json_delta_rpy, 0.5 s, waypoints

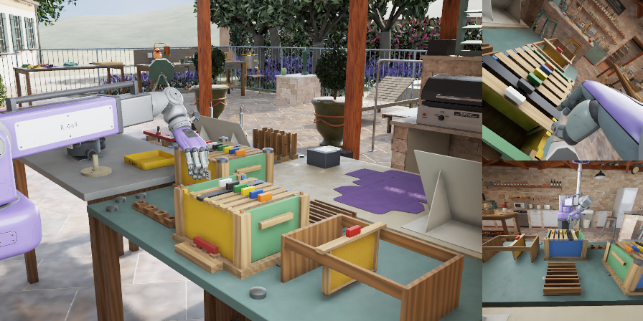R 627 22 1011, 0 -2 -100, 3 -100 2, 23, tips 15 28 122, 21 66 123, 4 66 123, -12 66 119, -27 68 108. Base. Camera -147 -1085 1398, 62 74 -25, 76 -65 0

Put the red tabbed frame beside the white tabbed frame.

{"arm": {"position": {"x": 57.1, "y": -169.7, "z": -5.3}, "rotation": {"roll": 0.4, "pitch": -0.2, "yaw": -0.7}, "thumb": {"thumb_x": -0.1, "thumb_y": 0.3, "thumb_z": -0.1}, "index": {"index_x": 0.0, "index_y": 0.2, "index_z": -0.2}, "middle": {"middle_x": -0.1, "middle_y": 0.4, "middle_z": 0.1}, "ring": {"ring_x": 0.0, "ring_y": 0.1, "ring_z": 0.0}, "little": {"little_x": 0.0, "little_y": 0.2, "little_z": 0.0}}, "base": {"forward": -0.1, "left": 0.0, "turn_left": 0.0}}
